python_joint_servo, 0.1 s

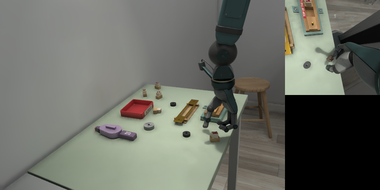R joints -3 24 144 14 157, 370 18 56, 51 26 -82, -74 -35 -58, 26, tips 15 31 125, 23 71 99, 4 73 103. Torso joints 652. Base. Camera 313 731 473, 33 -86 -39, -94 -32 -10
arm.servo_j([-0.060, 0.413, 2.516, 0.246, 2.747])
arm.gripper.move(0.026)
arm.move_thumb(0.015, 0.031, 0.125)
arm.move_index(0.023, 0.071, 0.099)
arm.move_middle(0.004, 0.073, 0.103)
torso.move(0.652)
base.move(0.000, 0.000, 0.000)

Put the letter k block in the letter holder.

arm.servo_j([-0.061, 0.496, 2.505, 0.175, 2.748])
arm.move_middle(0.005, 0.073, 0.104)
